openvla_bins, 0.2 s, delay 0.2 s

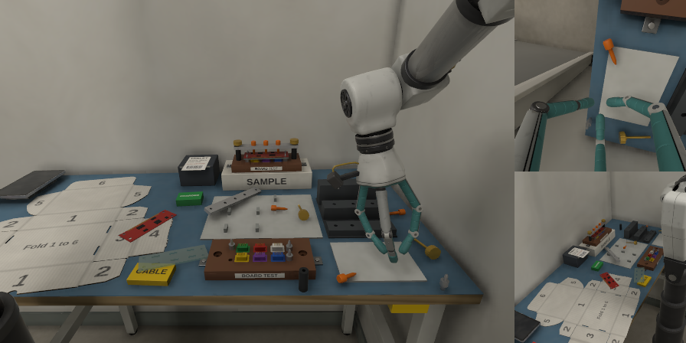R 256 150 544, 26 93 26, 39 -35 85, 23, tips 0 -18 199, 15 9 200, -15 9 200. Base. Camera 435, -4 -91 -41

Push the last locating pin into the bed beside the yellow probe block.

143 131 125 129 137 126 33 128 128 128 128 128 128 128 128 128 128 128 128
